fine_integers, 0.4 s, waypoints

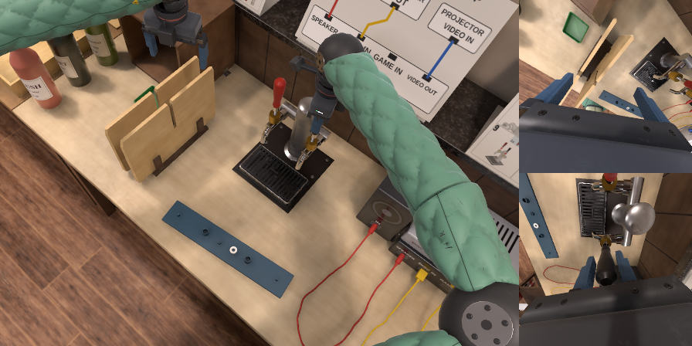R 837 -308 292, 0 0 -100, 99 -14 0, 36. L 874 42 341, 0 0 -100, 0 -100 0, 110. Base. Camera 269 -274 1073, 45 7 -89, 27 -96 6
83687,-30804,29173,23680,20627,14,3640,87449,4240,34148,-31389,-15,26,11000,0,0,0

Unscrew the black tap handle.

83751,-30796,29160,23707,20616,9,40,87460,4252,34138,-31399,-16,28,11000,1,-1,-3
